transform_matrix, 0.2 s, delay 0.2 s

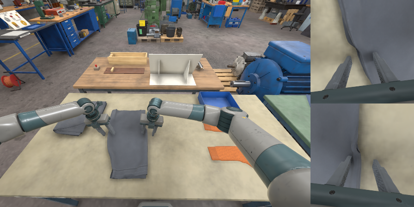R 564 48 19, 0 19 -98, -1 -98 -19, 56. L 563 305 19, 0 -19 -98, -2 -98 19, 57. Base. Head 0 45. Camera 137 1 717, 71 0 -70, 0 -100 0
right matrix: 1.000 -0.013 0.005 0.564 -0.014 -0.982 0.188 0.048 0.002 -0.188 -0.982 0.019; gripper: 0.056
left matrix: 1.000 -0.018 -0.004 0.563 -0.018 -0.982 -0.186 0.305 -0.001 0.186 -0.983 0.019; gripper: 0.057
base: 0.000 0.000 0.000
head: -0.001 0.779

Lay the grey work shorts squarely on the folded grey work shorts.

right matrix: 1.000 -0.014 0.002 0.564 -0.014 -0.992 0.127 0.058 0.000 -0.127 -0.992 0.014; gripper: 0.038
left matrix: 1.000 -0.018 0.003 0.563 -0.018 -0.992 -0.128 0.297 0.005 0.128 -0.992 0.014; gripper: 0.037
